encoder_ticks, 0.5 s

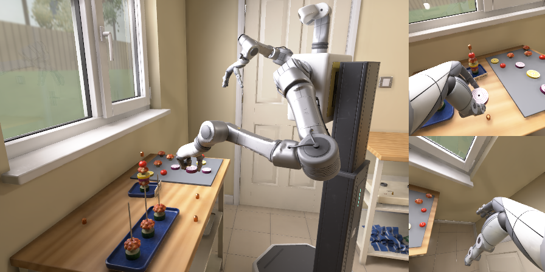R joints 91 50 -58 111 -111 96 -104, 559 -59 430, 0 0 -100, 100 0 0, 104, tips 9 -10 133, 25 112 135, 7 113 135, -11 113 131. L joints -43 42 24 137 43 -53 49, 326 513 143, 24 -36 -90, -84 -55 0, 26, tips 13 -18 134, 17 -73 135, 7 -48 68, -11 -46 60. Torso joints 787. Base. Camera -397 1192 536, 67 -70 -26, -73 -69 -1
3081,2620,1387,3310,787,3136,869,104,9,-10,133,25,112,135,7,113,135,-11,113,131,1556,2523,2316,3608,2538,1441,2610,26,13,-18,134,17,-73,135,7,-48,68,-11,-46,60,787,0,0,2048

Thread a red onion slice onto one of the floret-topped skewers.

3081,2620,1386,3309,787,3136,868,104,9,-10,133,25,112,135,7,113,135,-11,113,131,1505,2482,2465,3545,2534,1412,2708,11,13,-30,132,18,-62,132,7,-48,69,-11,-46,60,787,0,0,2048
